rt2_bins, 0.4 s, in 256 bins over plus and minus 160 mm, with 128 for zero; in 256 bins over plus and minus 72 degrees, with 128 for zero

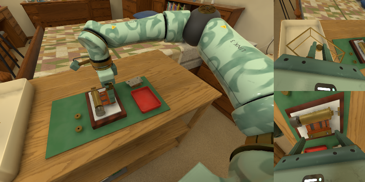R 549 -112 896, 0 0 -100, 99 -11 0, 99. L 608 325 993, 74 -36 -57, -44 -90 0, 21. Base. Head -31 45. Camera 205 -42 1225, 60 -37 -71, -52 -86 0

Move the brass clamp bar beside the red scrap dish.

0 128 128 118 128 128 129 24 128 128 128 128 128 128 255 128 128 128 128 128
